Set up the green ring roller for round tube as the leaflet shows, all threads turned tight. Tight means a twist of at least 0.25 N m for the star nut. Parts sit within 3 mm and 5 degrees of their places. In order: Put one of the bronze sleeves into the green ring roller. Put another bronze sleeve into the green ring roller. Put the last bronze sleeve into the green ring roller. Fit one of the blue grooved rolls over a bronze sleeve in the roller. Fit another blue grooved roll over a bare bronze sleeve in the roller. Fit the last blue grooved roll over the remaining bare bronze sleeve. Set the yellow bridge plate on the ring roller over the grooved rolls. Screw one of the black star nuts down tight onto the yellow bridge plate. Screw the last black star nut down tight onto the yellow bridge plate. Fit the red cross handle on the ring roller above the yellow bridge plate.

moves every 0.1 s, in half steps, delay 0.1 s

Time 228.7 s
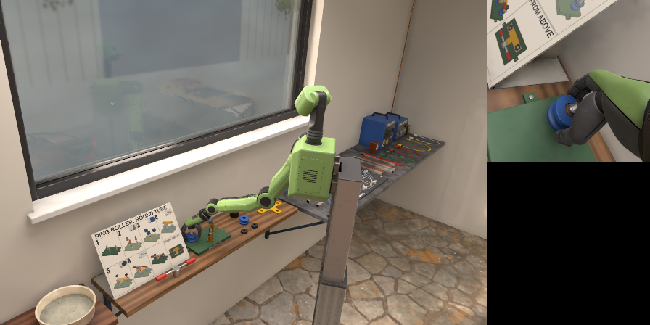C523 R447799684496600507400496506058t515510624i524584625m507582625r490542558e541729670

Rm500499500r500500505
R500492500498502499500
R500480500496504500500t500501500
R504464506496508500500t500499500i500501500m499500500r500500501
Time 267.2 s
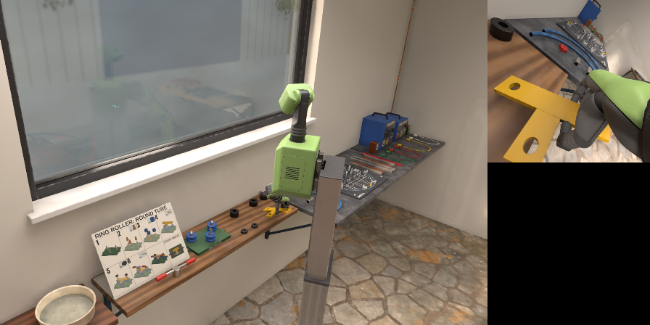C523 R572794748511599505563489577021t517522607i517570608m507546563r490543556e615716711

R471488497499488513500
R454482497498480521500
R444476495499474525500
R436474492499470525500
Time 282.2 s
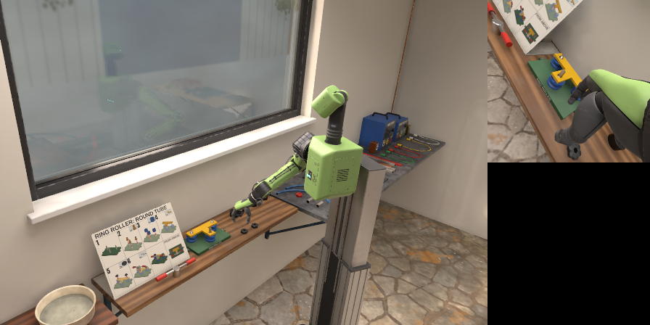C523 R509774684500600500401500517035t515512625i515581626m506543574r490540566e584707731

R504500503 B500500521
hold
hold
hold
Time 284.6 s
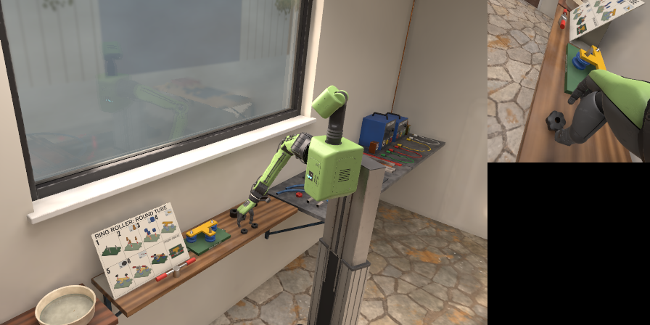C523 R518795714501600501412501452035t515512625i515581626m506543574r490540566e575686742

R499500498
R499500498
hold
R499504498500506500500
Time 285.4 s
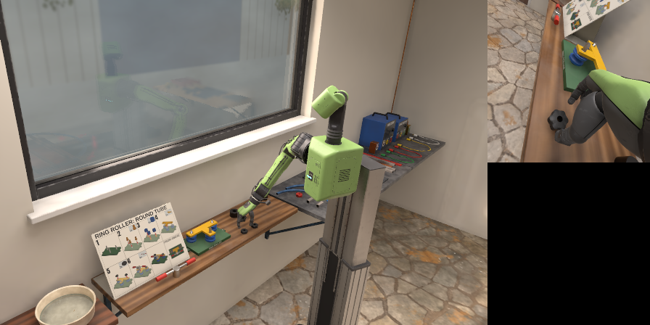C523 R518798714501600500408500462035t515512625i515581626m506543574r490540566e578690740

R499538498500530500500
R499534498500524500500
R499524498500514500500
R499512498500506500500
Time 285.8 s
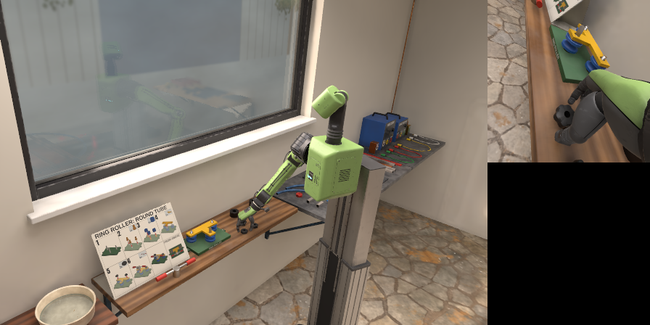C523 R517805713500600500402500480035t515512625i515581626m506543574r490540566e585700735

R500504500500502500500
hold
Rt500505500i500496500
Rt500512500i500488500
Rt500512500
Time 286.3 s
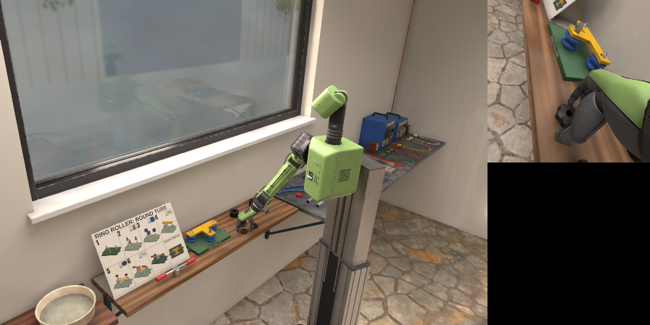C523 R517806713500600500402500481032t515514625i515579626m506543574r490540566e586702733

Rt501508499i501492499m500500499r500500499
Rt501518495i502482495m500500497r500500497
Rt503529490i504471490
Rt503532489i504470489m500500497r500500497
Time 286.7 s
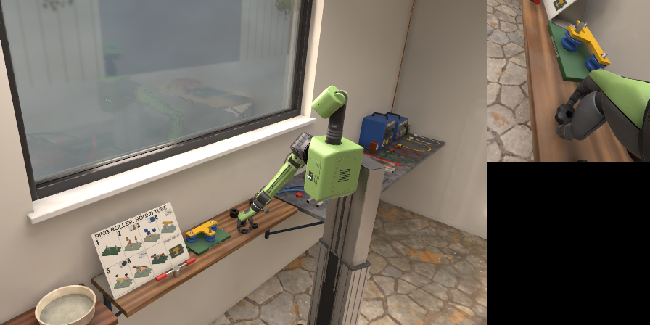C523 R517806713500600500402500481021t515522624i516571625m506543573r490540565e586702733

Ri504469489m500500497r500500497
Rm500500497
Rt503530490i504470489m500500497r500500497
Rt503527491i505473491m500500497r500500497
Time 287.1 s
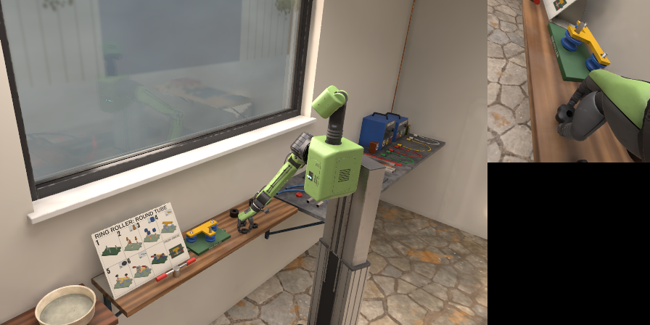C523 R517806713500600500402500481019t515523624i514571625m507543569r490540561e586702733

R500498500t502523494i504477494m500500497
R499488498502496499500t502520495i504480495m500500497r500501497
R496478497504492498500t502519495i503481495m500500497
R484464490506492499500t501517495i502482495
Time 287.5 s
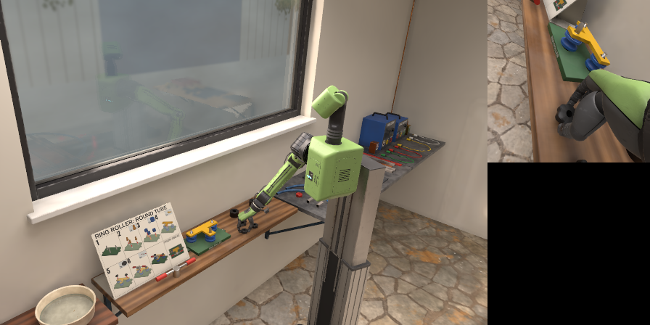C523 R517805713500600500402500481019t515523624i515571625m507544566r490541558e585701734

R466456481507494501500t501517496m500501498r500501499
R440452470507502505500t502520495i502479494r500502499
R423456463505512509500t503524493i503476492
R411462458502522513500t503526492i503475492
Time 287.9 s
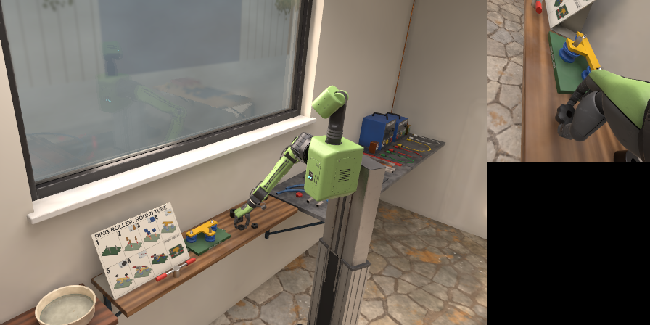C523 R508796709499600505402500478020t515523624i515571625m507544563r490543556e577696737

R409468459500528513500t503527492
R406468460498532514500i504474492
R403466464500534513500
R400466470501534511500t503526492i504475492
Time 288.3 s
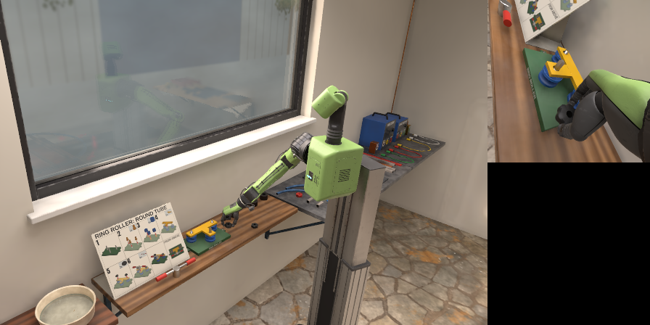C523 R490789701490599506400490499020t515523624i515570625m507545563r490543556e573707730

R397466478502532508500t503525493i504476493
R399468482501534506500t502524493i503477493
R401474481496534502500t502524494i503478494
R406482465491534500500t502523494
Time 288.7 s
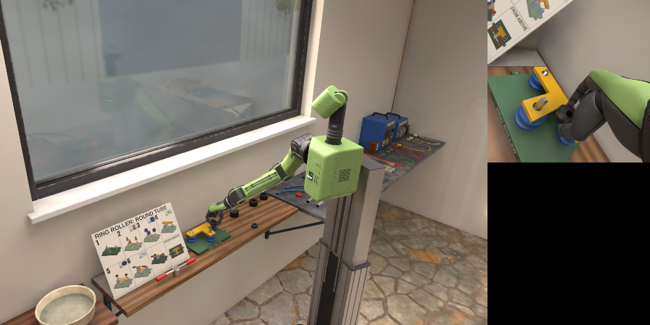C523 R472783697487599509403485519020t515523624i515570625m507545563r490543556e565717720

R410488451487530496500
R418492445487528491500t502521494i504479494
R428496451487524488500t502520495i503481495
R450502467492518488500t502519495i503482495
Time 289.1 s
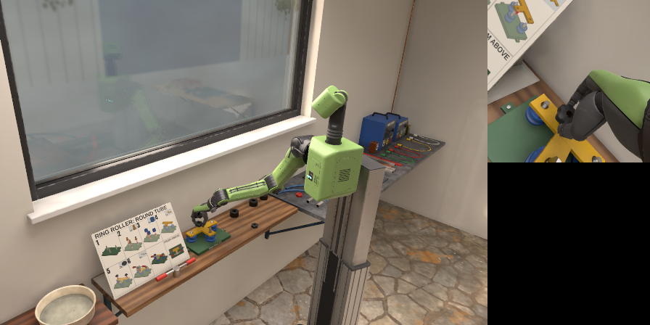C523 R452781686493600503410493544020t515523624i515571625m507545563r490543556e546726696

R471508483495512489500t502520495i503480495
R489508496
R500502500499502498500
Rt502521495i502479494
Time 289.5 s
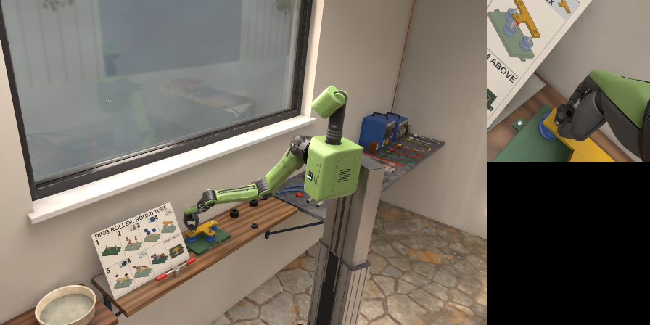C523 R446783683500600499414500550020t515523624i516571625m507545563r490543556e540726690

R500498500
hold
hold
R502506499
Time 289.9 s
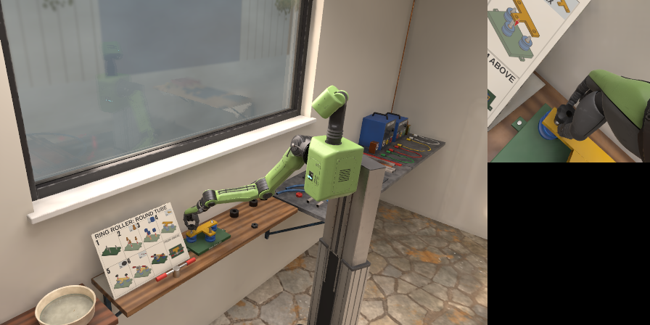C523 R446783683500600500414500551020t515523624i515571625m507545563r490543556e540726691

R502510499498500501500t502520495i502481495
R502514499
R500512500
R500510500t502519495i503482495
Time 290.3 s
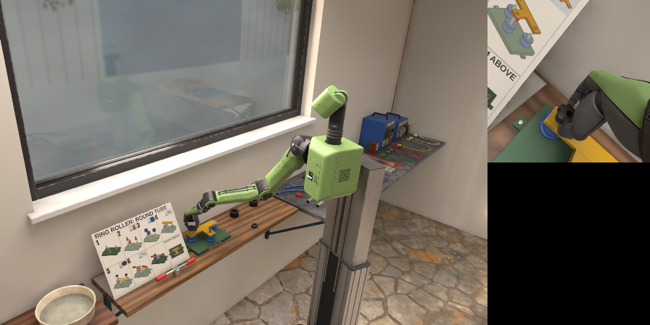C523 R447785683499600499414500550020t515523624i515571625m507545563r490543556e540726690

R500508500500498500500t502518495
R500506500t502518496
Rt502520495i502480495
Rt502523494i502478494
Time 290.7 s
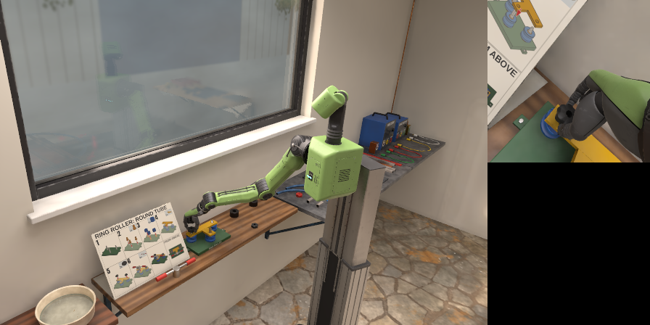C523 R447786683499600498413500550020t515523624i516571625m507545563r490543556e540726690

Rt503524493i503477493
R502500499t502518496i502482496
R509498500502496499500t501506499i501494499
R518496500505492497500t500499500i500501500
R532498506505496497500t500497500i500501500
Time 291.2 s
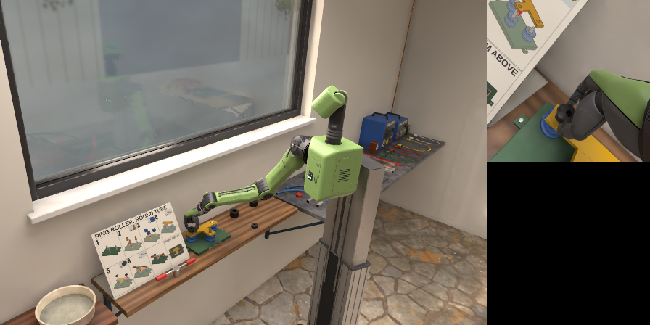C523 R447786683499600499412500548020t515524624i515573626m507545563r490543556e540727690

R547498508t499494500i500500499
R555500501500500500500t499494500i500499499
R554500486498496501500t500494500i501497499m500499505r500498504
R536500466497492499500i501495500m500500506r500499505
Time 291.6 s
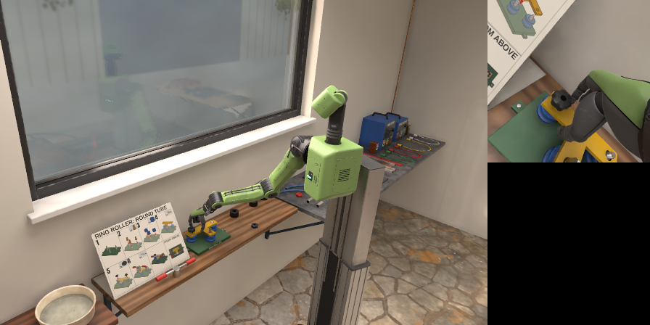C523 R457786684500600501412499547031t514518624i514583625m507544564r490543556e549728696

R514500452496490500500i502494500m500501507r500499505
R485500449496490500500m500500506r500499506
R462502456496490502500m500499505
R448504477i502505501m500500502r500499504
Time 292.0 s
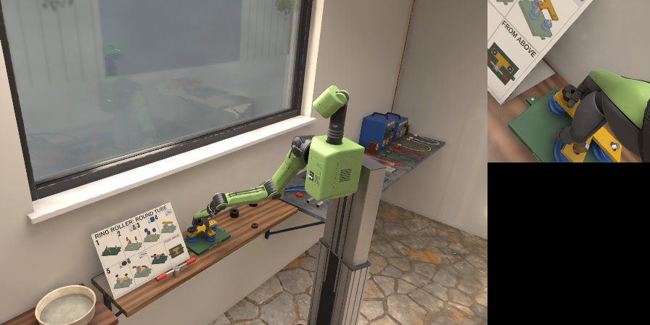C523 R457785676500600499409500541026t515515624i516569624m507544572r490541564e549730692

R449506501500500500500i501510501m500500502
R464506527502506499500i500513501
R485504546504510498500i499513501r500500501
R514504549504512498500i499510501
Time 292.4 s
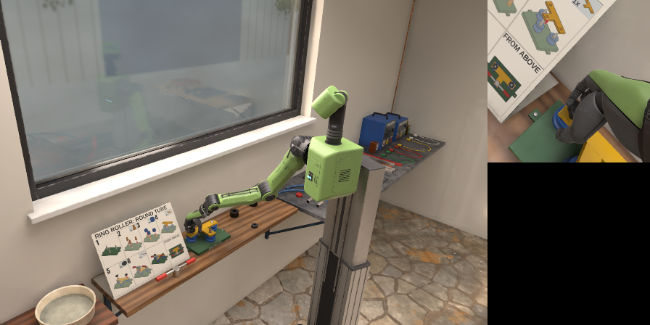C523 R449786677499600499409500542030t515515624i518577625m507544574r490541565e543729689

R537502542504510498500i497504500
R550502519i497498500
R550500497500500500500i498493500
R534500469498494501500i499491500
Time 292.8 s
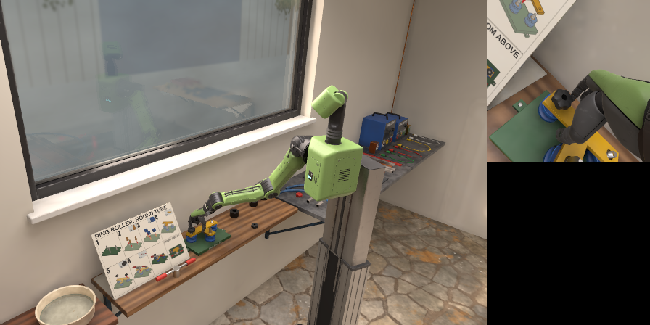C523 R457787684500600501411500547037t515515624i514590625m507544574r490541566e549728696

R513500455496490500500i500488500
R485498449496488502500i502488500
R460500449496488502500i503491500
R444502470i502501501
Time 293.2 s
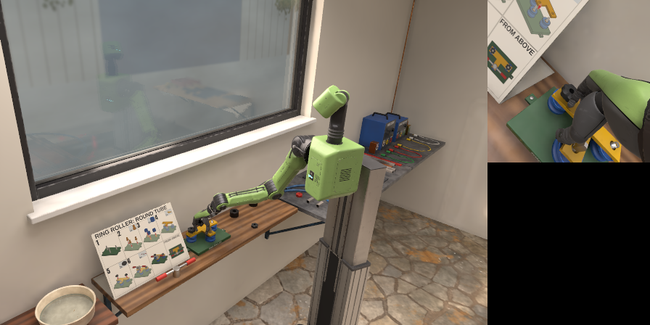C523 R457786677499600499409500541026t515515624i515569624m507544574r490541566e549730692

R445506497500500500500i501507502
R464506530502506499500i500510502
R488504547504510498500i499512501
R516502550504512498500i498510500
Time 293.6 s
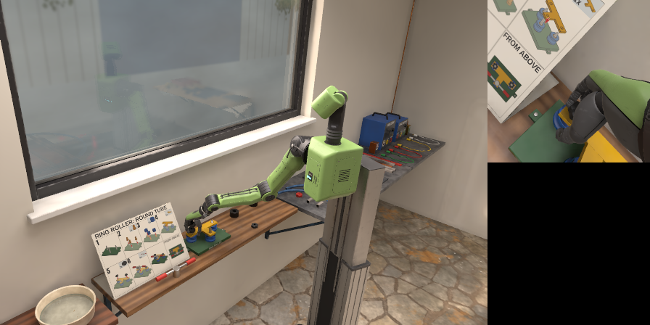C523 R449787677499600499409500542029t515515624i518574626m507544574r490541566e543729689

R539502545504510498500i498504499
R551502521i498497499
R550500497500500500500i498492500
R534500469497494499500i499491500
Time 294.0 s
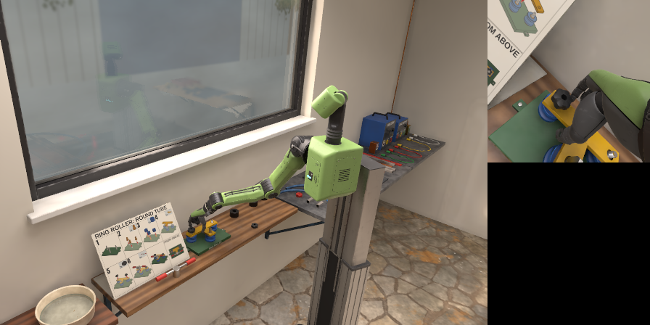C523 R457787684500600501411500547035t515515624i514588625m507544574r490541566e549728696

R512500453496488500500i500489500
R485500449496488502500i502490500
R460500453496490502500i502496500
R446502474i501503501
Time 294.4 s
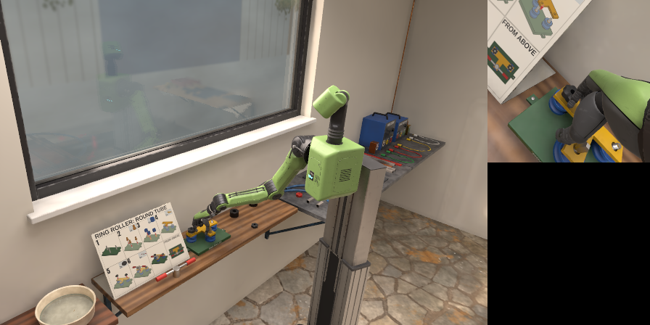C523 R457786676499600499409500541026t515515624i515569624m507544574r490541566e549730692

R448506500500500500500i500509501
R465506529502506499500i500511501
R488504547504510498500i499513501
R515504551504512498500i498511501
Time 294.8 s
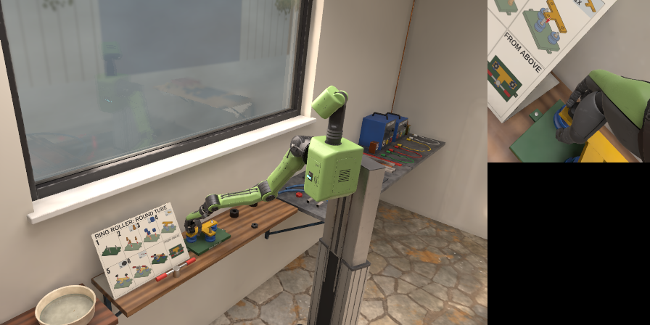C523 R449787678499600499409500542031t515515624i518579625m507544574r490541566e543728689

R538504548504510498500i498506500
R550502524i498498500
R550500497500500500500i498493500
R534498469497494499500i499492500
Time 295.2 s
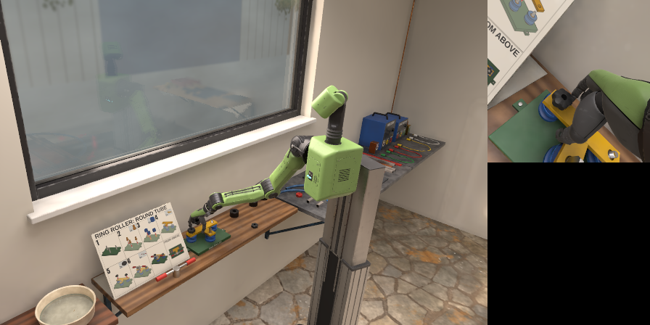C523 R456787684500600501411499546036t515515624i514588625m507544574r490541566e547728695

R512500453497488499500i500491500
R484500452496488500500i502491500
R458500454496490502500i502496500
R446502474
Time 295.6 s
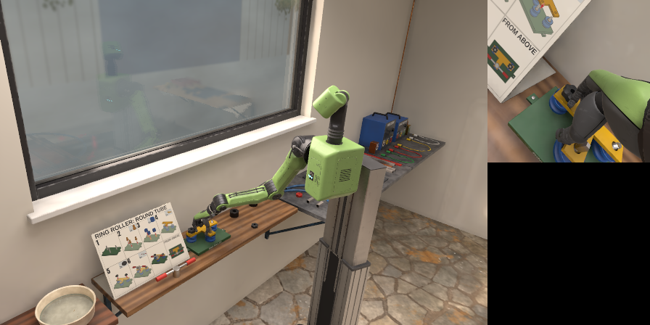C523 R458787678500600499409500541027t515515624i514571624m507544574r490541566e551730694

R445506499500500500500i501509501
R464506530502506499500i500511501
R483504547504510498500i499513501
R493500544504512498500i498511501
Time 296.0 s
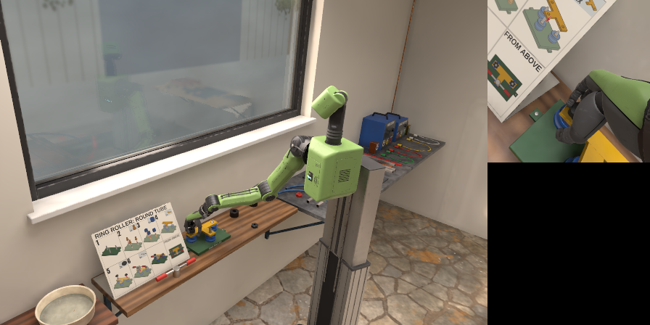C523 R449787677499600499409500542029t515515624i518575625m507544574r490541566e543729689

R497496533502510499500i498505500
R494492519500508500500i498500500
R492492511500508500500i499496500
R491494505i499495500
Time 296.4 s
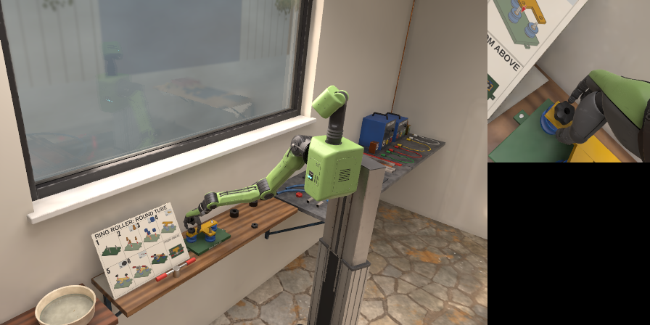C523 R448786683500600500412500548033t515515624i515583626m507544574r490541566e541727690

Ri500495500
hold
hold
hold
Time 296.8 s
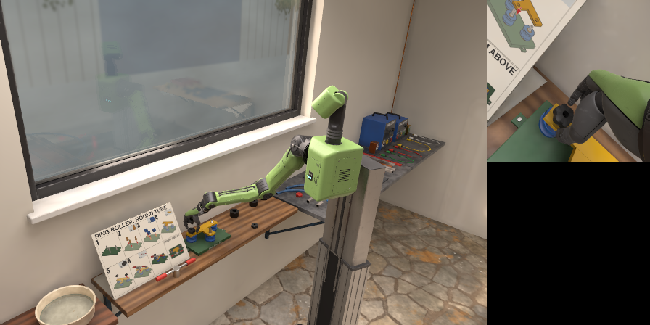C523 R447786684500600500413500549031t515515624i515578626m507544574r490541566e540726690

hold
R522508513502500499500
R540512522504498500500
R544510511504496498500
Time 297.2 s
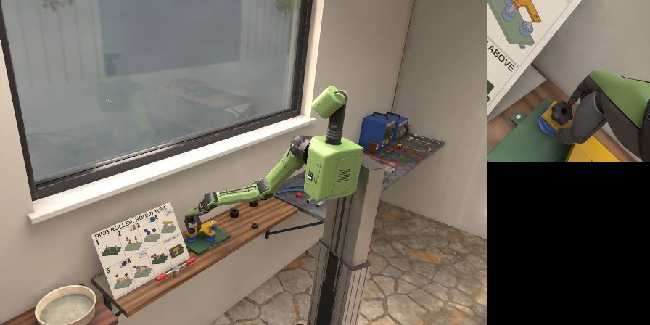C523 R450787685500600501413500549031t515515624i515578626m507544574r490541566e541727691

R535504489500494500500
R532502475498494501500
R530500471498494501500
R519500463496492500500
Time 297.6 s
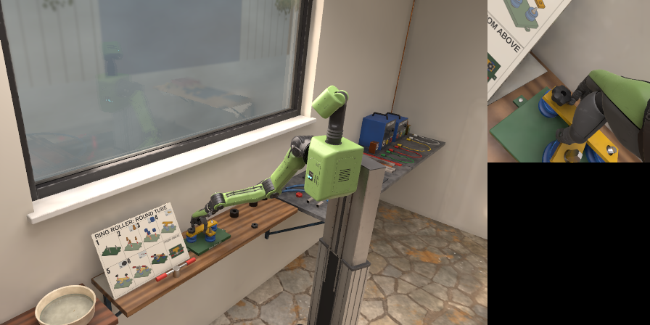C523 R457788684500600501411500546032t515515624i513581626m507544574r490541566e549728696

R505500457496490500500i502496500
R485498454496490502500i503497500
R466500459498490501500
R453504474i502505500
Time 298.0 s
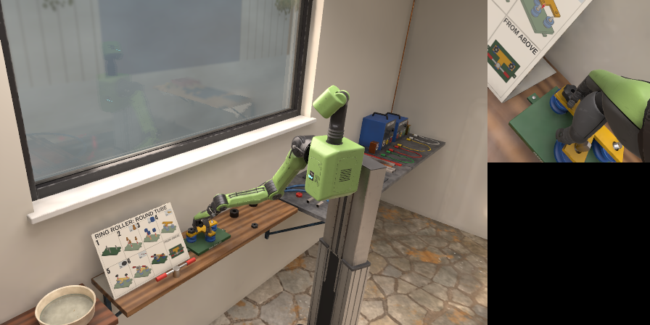C523 R458787676499600499408500540027t515515624i516570625m507544574r490541566e550730692

R452506493500498500500i501509501
R460506514500504500500i500511501
R472504530502508499500i499512501
R491500540504510498500i499508500
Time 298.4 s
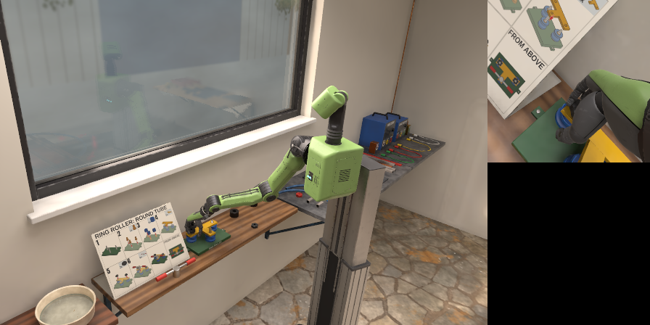C523 R450788676499600499409500540030t515515624i517578626m507544574r490541566e544729689

R508500543504510498500
R528500537504508498500
R535500529502506499500i498496500
R522500525502506499500i498492500
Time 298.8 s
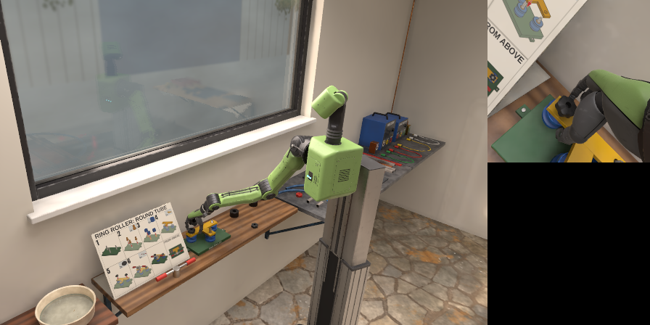C523 R452788683500600501411500546036t515515624i516588625m507544574r490541566e544728692

R500498518502506499500i498490500
R479494504500504500500i499494500
R471494492i500497500
R472492485498500501500
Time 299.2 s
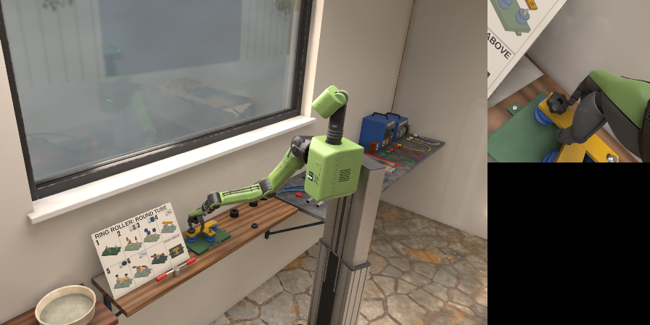C523 R452787686500600501413500549031t515515624i514578625m507544574r490541566e545727694

R475490486496500502500i501500500
R484492490
hold
hold
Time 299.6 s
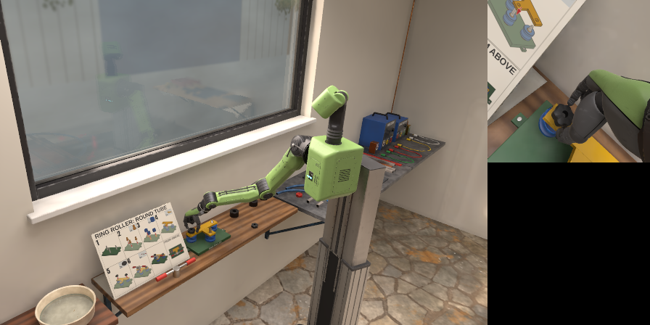C523 R447786684500600500413500549030t515515624i515578625m507544574r490541566e541727691

hold
Rt500499500i500502500m500500501
Rt500493501i501509501m499501511
Rt500484501i504517501m498510532
Rt500477499i507523499m499538547
Rt500479498i506516499m500559539
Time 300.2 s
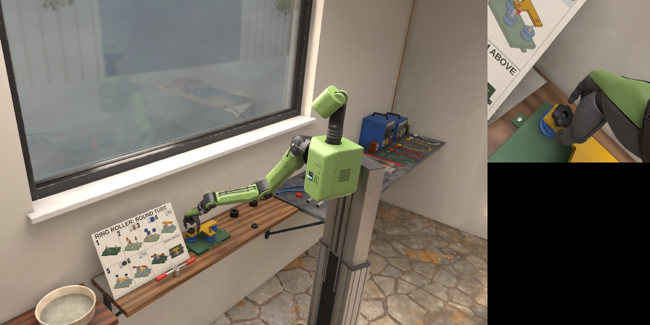C523 R447786684500600500413500549042t515509625i516587626m506544587r490541566e540727690

Ri505509499m501546520
Ri502505499m502531504
Rm501513499
hold
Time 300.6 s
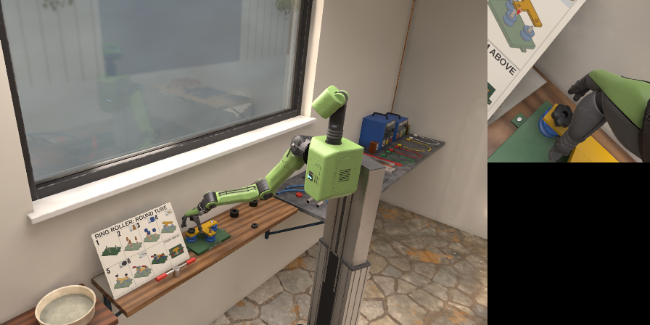C523 R447786684500600500413500549096t515488623i523604625m506600625r490541566e541727691

Rt500506501i500496501m500497500
R501500497502496499500t500515501i500487501m500488500
R501502497505490497500t500516501i500486501m500488500
R499504498506486499500t500513500i501489500m500488500
